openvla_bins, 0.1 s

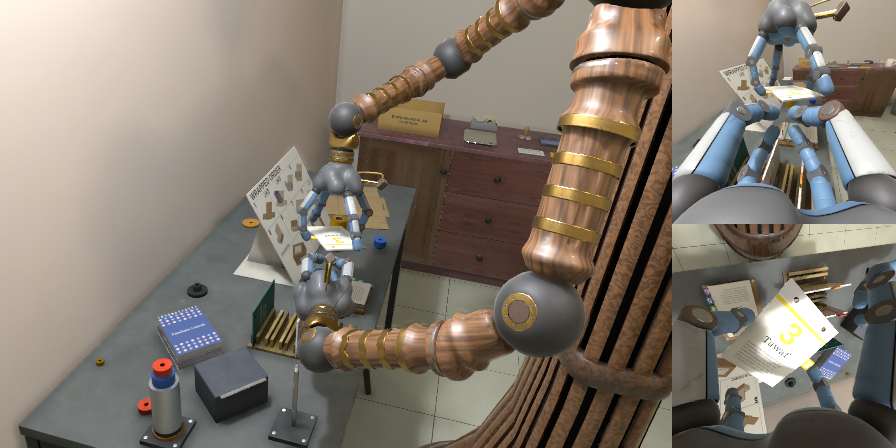R -7 24 1360, -11 97 22, -90 0 -43, 116, tips 0 -67 179, 133 0 168, 0 69 179, -134 0 168. L -22 100 1225, 2 -44 90, 79 -54 -29, 25, tips 0 22 179, 23 0 179, 0 -22 178, -23 0 179. Base. Camera 878, 7 -88 -46

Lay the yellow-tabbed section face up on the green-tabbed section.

135 122 140 123 161 143 133 128 128 128 128 128 128 128 128 128 128 128 128 128 134 122 122 127 149 33 128 128 128 128 128 128 128 128 128 128 128 128 128 128 128
